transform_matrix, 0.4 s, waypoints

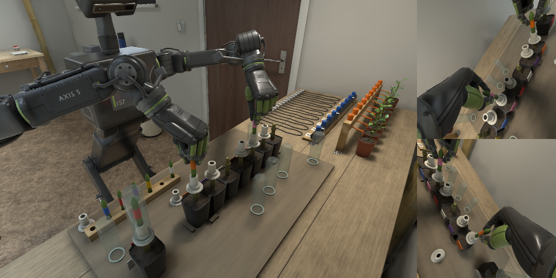R 561 -128 214, 0 0 -100, 87 50 0, 1, tips 15 35 124, 16 59 126, 7 44 67, -10 41 60, -21 40 55. L 561 135 216, 0 -1 -100, -86 51 0, 2, tips 16 -34 125, 16 -58 126, 6 -44 67, -10 -42 59, -22 -40 54. Base. Camera 880 -413 520, -59 63 -51, 74 67 -3
right matrix: -0.501 0.865 -0.002 0.561 0.865 0.501 0.001 -0.128 0.002 -0.001 -1.000 0.214; gripper: 0.001; thumb: 0.015 0.035 0.124; index: 0.016 0.059 0.126; middle: 0.007 0.044 0.067; ring: -0.010 0.041 0.060; little: -0.021 0.040 0.055
left matrix: -0.505 -0.863 0.002 0.561 -0.863 0.505 -0.006 0.135 0.004 -0.005 -1.000 0.216; gripper: 0.002; thumb: 0.016 -0.034 0.125; index: 0.016 -0.058 0.126; middle: 0.006 -0.044 0.067; ring: -0.010 -0.042 0.059; little: -0.022 -0.040 0.054
base: 0.000 0.000 0.000

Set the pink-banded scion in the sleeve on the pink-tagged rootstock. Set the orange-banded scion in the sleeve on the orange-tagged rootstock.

right matrix: -0.509 0.861 -0.007 0.560 0.861 0.509 -0.009 -0.127 -0.004 -0.011 -1.000 0.210; gripper: 0.000; thumb: 0.016 0.042 0.123; index: 0.017 0.052 0.124; little: -0.021 0.040 0.054
left matrix: -0.505 -0.863 -0.009 0.561 -0.863 0.505 0.000 0.135 0.005 0.007 -1.000 0.211; gripper: 0.000; thumb: 0.017 -0.040 0.123; index: 0.016 -0.052 0.124; middle: 0.006 -0.044 0.066; little: -0.021 -0.040 0.054
